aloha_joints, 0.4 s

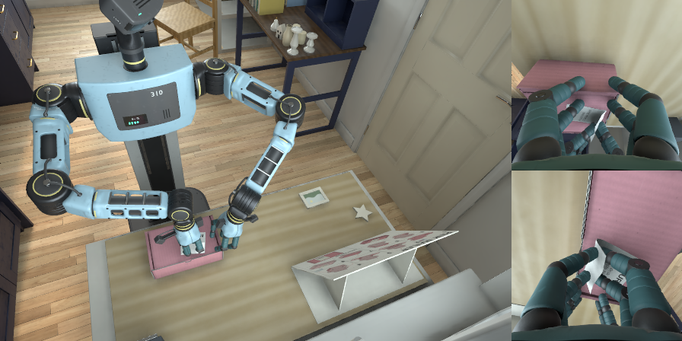R joints 80 14 -96 87 -104 79 66, 464 11 105, 8 1 -100, -99 -15 -8, 0, tips 19 -4 130, 19 7 131, -19 -1 126, -19 -16 129. L joints 87 43 -109 97 -80 53 47, 469 109 89, -2 -36 -93, 100 -1 -2, 30, tips 19 23 131, 19 -23 131, -19 -26 131, -19 23 131. Torso joints 682. Base. Camera 931 -46 1051, -56 31 -77, 40 91 8
[1.512, 0.752, -1.911, 1.692, -1.388, 0.923, 0.820, 0.27, 0.019, 0.023, 0.131, 0.019, -0.023, 0.131, -0.019, -0.026, 0.131, -0.019, 0.023, 0.131, 1.390, 0.238, -1.677, 1.513, -1.814, 1.378, 1.159, 0.00, 0.019, -0.004, 0.130, 0.019, 0.007, 0.131, -0.019, -0.001, 0.126, -0.019, -0.016, 0.129, 0.682, 0.000, 0.000, 0.000]

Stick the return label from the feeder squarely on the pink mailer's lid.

[1.508, 0.741, -1.924, 1.687, -1.416, 0.910, 0.835, 0.27, 0.019, 0.023, 0.130, 0.019, -0.023, 0.131, -0.019, -0.022, 0.132, -0.019, 0.023, 0.131, 1.403, 0.147, -1.587, 1.279, -1.606, 1.530, 1.133, 0.00, 0.019, 0.004, 0.126, 0.019, -0.010, 0.122, -0.019, -0.001, 0.125, -0.019, -0.013, 0.128, 0.681, 0.000, 0.000, 0.000]
